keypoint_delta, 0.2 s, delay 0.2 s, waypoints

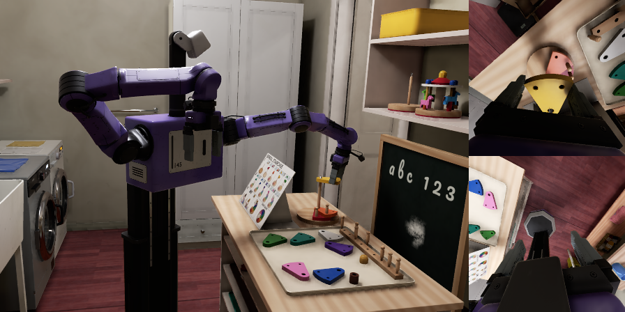R -81 246 1184, 0 100 0, -69 0 -72, 94. L 492 502 1927, -14 99 9, -54 0 -84, 82. Base. Camera 1505, 1 21 98, 100 -3 0

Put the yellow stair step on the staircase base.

R500500500 L500528500506499508494499492 B500500500
